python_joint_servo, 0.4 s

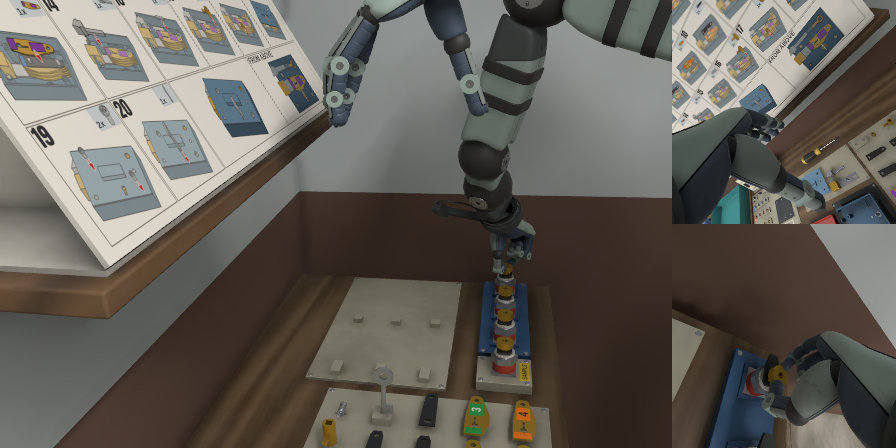R joints 116 26 -13 103 37 -13 90, 321 -514 855, 0 0 -100, -60 -80 0, 8, tips 14 24 90, 15 53 91, 5 38 53, -9 36 47. L joints 164 1 45 99 42 -30 7, 487 22 1233, 0 0 -100, -100 0 0, 81, tips 13 10 103, 18 -89 104, 3 -89 105, -11 -90 102. Torso joints 776. Base. Camera 494 501 1320, 10 -93 -34, -99 -9 -6
right.servo_j([2.033, 0.452, -0.228, 1.796, 0.646, -0.229, 1.570])
right.gripper.move(0.008)
right.move_thumb(0.014, 0.024, 0.090)
right.move_index(0.015, 0.053, 0.091)
right.move_middle(0.005, 0.038, 0.053)
right.move_ring(-0.009, 0.036, 0.047)
left.servo_j([2.863, 0.018, 0.792, 1.736, 0.730, -0.526, 0.114])
left.gripper.move(0.081)
left.move_thumb(0.013, 0.010, 0.103)
left.move_index(0.018, -0.089, 0.104)
left.move_middle(0.003, -0.089, 0.105)
left.move_ring(-0.011, -0.090, 0.102)
torso.move(0.776)
base.move(0.000, 0.000, 0.000)

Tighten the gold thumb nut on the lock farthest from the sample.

right.servo_j([1.908, 0.616, -0.085, 1.354, 0.803, -0.891, 1.981])
right.gripper.move(0.000)
right.move_thumb(0.015, 0.030, 0.088)
right.move_index(0.016, 0.048, 0.089)
left.servo_j([2.864, 0.018, 0.793, 1.736, 0.730, -0.527, 0.114])
